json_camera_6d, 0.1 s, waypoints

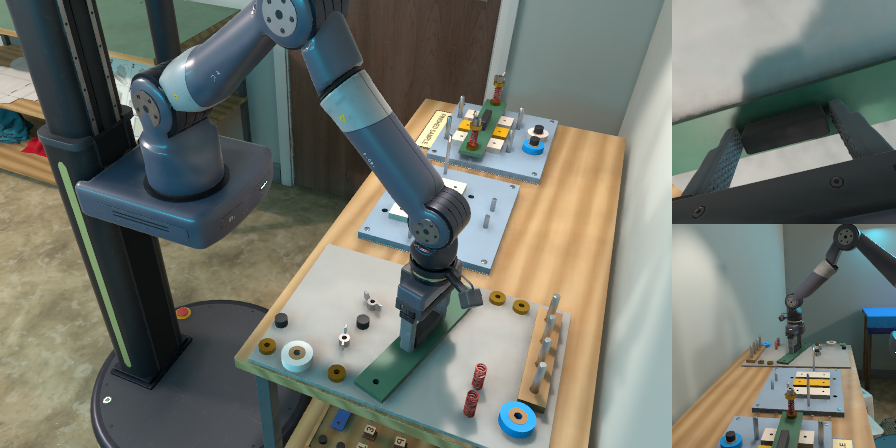R 143 167 949, 0 79 62, -66 46 -59, 82. Base. Camera 1531, 1 -79 -62
{"arm": {"position": [0.143, 0.167, 0.949], "rotation": [0.752, 0.407, -0.518, -0.659, 0.464, -0.592], "gripper": 0.082}, "base": [0.000, 0.000, 0.000]}

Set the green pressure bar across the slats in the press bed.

{"arm": {"position": [0.142, 0.168, 0.949], "rotation": [0.752, 0.407, -0.519, -0.659, 0.464, -0.592], "gripper": 0.042}, "base": [0.000, 0.000, 0.001]}
